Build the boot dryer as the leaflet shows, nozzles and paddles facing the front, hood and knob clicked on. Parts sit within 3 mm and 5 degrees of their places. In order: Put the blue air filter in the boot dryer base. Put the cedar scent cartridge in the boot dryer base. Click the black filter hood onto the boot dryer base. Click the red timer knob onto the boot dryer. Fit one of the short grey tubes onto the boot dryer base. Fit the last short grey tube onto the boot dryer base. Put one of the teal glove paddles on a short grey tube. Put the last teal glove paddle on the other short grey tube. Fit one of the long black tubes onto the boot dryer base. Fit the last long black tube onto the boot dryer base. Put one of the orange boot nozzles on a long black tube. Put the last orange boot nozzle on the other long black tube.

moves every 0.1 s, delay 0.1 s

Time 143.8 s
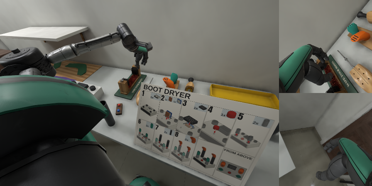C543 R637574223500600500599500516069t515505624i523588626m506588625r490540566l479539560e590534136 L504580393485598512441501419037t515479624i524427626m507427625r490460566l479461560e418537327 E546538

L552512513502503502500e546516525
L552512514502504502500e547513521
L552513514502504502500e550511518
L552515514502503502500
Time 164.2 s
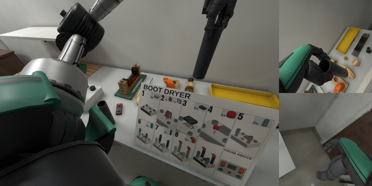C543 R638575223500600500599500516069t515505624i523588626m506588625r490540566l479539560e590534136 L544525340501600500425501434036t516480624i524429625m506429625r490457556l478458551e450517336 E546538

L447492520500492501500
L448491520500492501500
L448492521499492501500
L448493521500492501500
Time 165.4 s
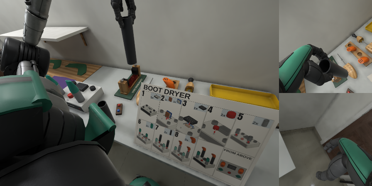C543 R638575223500600500599500516069t515505624i523588626m506588625r490540566l479539560e590534136 L479518366501600500452501413036t516480624i524429625m506429625r490457556l478458551e411531321 E546538

L447498520500492501500
L447499520500492501500
L448500520500492500500e489508490
L448501520500492500500e492508492
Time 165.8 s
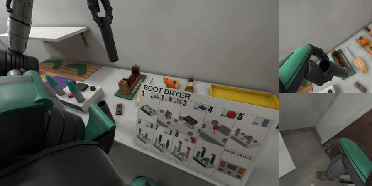C543 R638575223500600500599500516069t515505624i523588626m506588625r490540566l479539560e590534136 L457518375501600500462500408036t516480624i524429625m506429625r490457556l478458551e406534316 E546538

L447502520500492500500t501469490e493507493
L447503520500491501500
L448504520501491501500
L448505520501492501500
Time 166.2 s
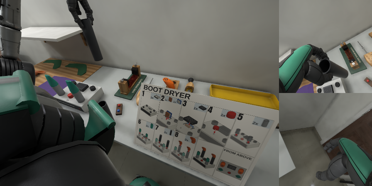C543 R638575223500600500599500516069t515505624i523588626m506588625r490540566l479539560e590534136 L438519382501600499472500404036t515480624i524429625m506429625r490457556l478458551e403536313 E546538

L448506520501492501500
L448508520500492500500
L448510520500492500500
L449511520501492501500
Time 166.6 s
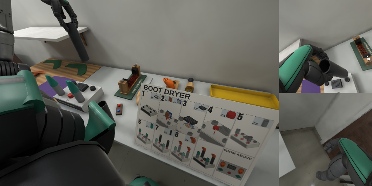C543 R638575223500600500599500516069t515505624i523588626m506588625r490540566l479539560e590534136 L416522391501600499483500401036t515480624i524429625m506429625r490457556l478458551e403536312 E546538

L450513520501492501500e503499504
L451517520501492501500e504499505
L452520519500492501500t503469491m499516494
L453523519501492501500
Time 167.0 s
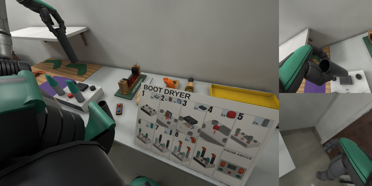C543 R637575223500600500599500516069t515505624i523588626m506588625r490540566l479539560e590534136 L395528399501600500494500400036t515480624i524429625m506429625r490457556l478458551e404535314 E546538

L455527518501493501500
L458532517501494501500
L462537516501494501500
L468542514501495501500
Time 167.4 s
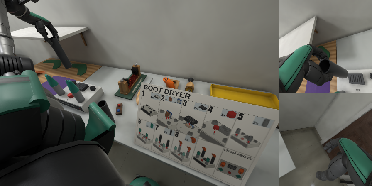C543 R637574223500600500599500516069t515505624i523588626m506588625r490540566l479539560e590534136 L377541406501600500503499400036t515480624i524429625m506429625r490457556l478458551e406533316 E546538

L474546511501496501500
L482548508501497500500
L488544505501497500500
L494528503
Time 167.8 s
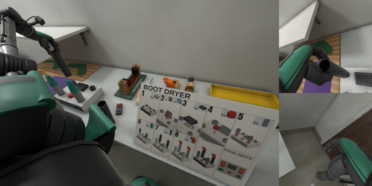C543 R637574223500600500599500516069t515505624i523588626m506588625r490540566l479539560e590534136 L366563410501600500509499400036t515480624i524429625m506429625r490457556l478458551e405535315 E546538

hold
hold
hold
hold
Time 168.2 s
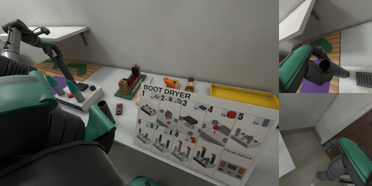C543 R637574223500600500599500516069t515505624i523588626m506588625r490540566l479539560e590534136 L366565410500600500510500400036t515480624i524429625m506429625r490457556l478458551e404536314 E546538

hold
L500507500
L500512500
L500510500
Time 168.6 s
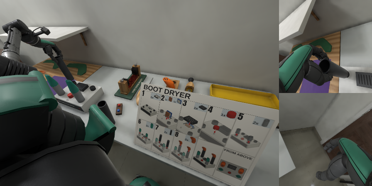C543 R637575223500600500599500516069t515505624i523588626m506588625r490540566l479539560e590534136 L366567410500600500510500401036t515480624i524429625m506429625r490457556l478458551e404537313 E546538

hold
hold
hold
hold
L500501500
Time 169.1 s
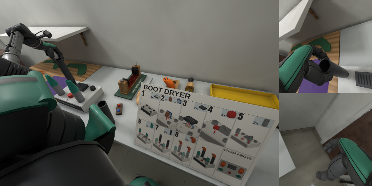C543 R637574223500600500599500516069t515505624i523588626m506588625r490540566l479539560e590534136 L366569410501600500510500400036t515480624i524429625m506429625r490457556l478458551e403537313 E546538

L499503500501500500500
L499506500
L500508500
L501511500
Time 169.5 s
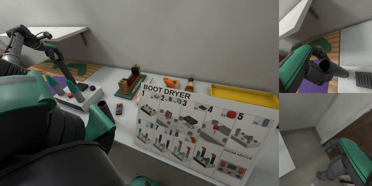C543 R637574223500600500599500516069t515505624i523588626m506588625r490540566l479539560e590534136 L366571410501600501510501401036t515480624i524429625m506429625r490457556l478458551e403538312 E546538

L500514500
L500513500
L500510500
L500505500
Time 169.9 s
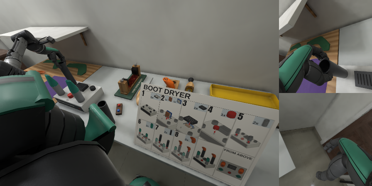C543 R637574223500600500599500516069t515505624i523588626m506588625r490540566l479539560e590534136 L366576410500600501510501400036t515480624i524429625m506429625r490457556l478458551e402540311 E546538

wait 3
L500500500t502476494i499512497m500512496
L500499500t501492499i500504499m500504499
Lt500501500i500499500m500499500
Lt500501500i500498500
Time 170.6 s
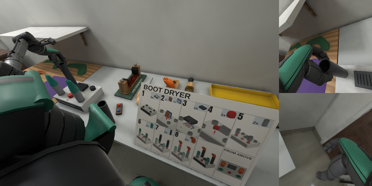C543 R637574223500600500599500516069t515505624i523588626m506588625r490540566l479539560e590534136 L366577410500600501510501401039t515482625i524428625m506428626r490457556l478458551e402540311 E546538

Lt500501500i499498500m500498500
L500498500t500501500i500498500m500498500
L500492500t500505500i500495500m500494500r500501501l500501501
L500484500t500507500i500492500m500492500r500501502
L501471499500502500500t500505500i500494500r500502506l501502505
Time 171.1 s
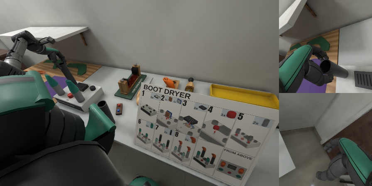C543 R637574223500600500599500516069t515505624i523588626m506588625r490540566l479539560e590534136 L366574411501600501510501401049t515486625i524422626m506422626r490458557l478459552e402539312 E546538

L503462497500505500500t500500499i500499500m501499500r500501504l501501503
L511468490500511500500t500504500i500496500m501495500r500501507l501501506
Re500499500 L518480483500517501500t500504500i500495500r500501505e491509489
L523490477499520501500l500501504
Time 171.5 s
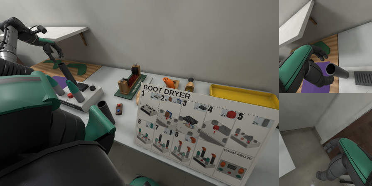C543 R637575223500600500599500516069t515505624i523588626m506588625r490540566l479539560e590534136 L369561407500600501496501400059t515490624i524417626m506416626r490459564l479461558e401538311 E546538

L527495474500521500500i500498500
L529499471499520499500r500500501
L531501470499520499500
L533503470499521499500
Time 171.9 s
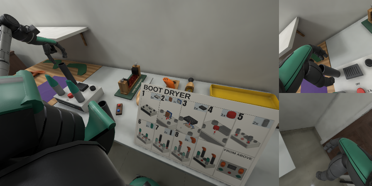C543 R638575223500600500599500516069t515505624i523588626m506588625r490540566l479539560e590534136 L381560396500600501468501405062t515492624i524415626m507415626r490460566l478461559e396545301 E546538

L534504469500521499500
L534504469499521499500
L534505468499521499500e497518482
L535506468499521499500
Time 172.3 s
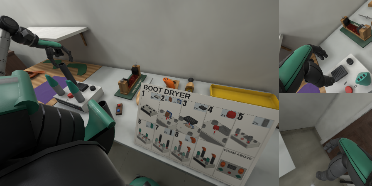C543 R638575223500600500599500516069t515505624i523588626m506588625r490540566l479539560e590534136 L394561383500600501442501419062t515492624i524415626m507415626r490460566l478461560e393551292 E546538

L536507467499521499500
L536507467499521499500
L536508467499520499500
L536509467499520499500e501514487
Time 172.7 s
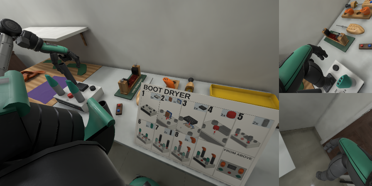C543 R637575223500600500599500516069t515505624i523588626m506588625r490540566l479539560e590534136 L410564368500600501419500441062t515492624i524415626m507415626r490460566l478461560e392557285 E546538

L536509467499521499500
L536509468499521499500
L535509468499521499500e499506485
L534510468499521499500e497500484
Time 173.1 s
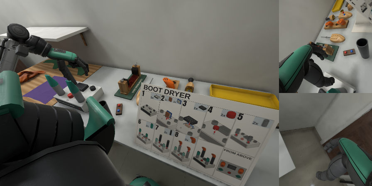C543 R638575223500600500599500516069t515505624i523588626m506588625r490540566l479539560e590534136 L422567356499600501407500464062t515492624i524415626m507415626r490460566l478461560e393561279 E546538

L534510468499520499500
L533511469499520499500
L533512470499521499500e497496488
L532514471499521499500e497495490
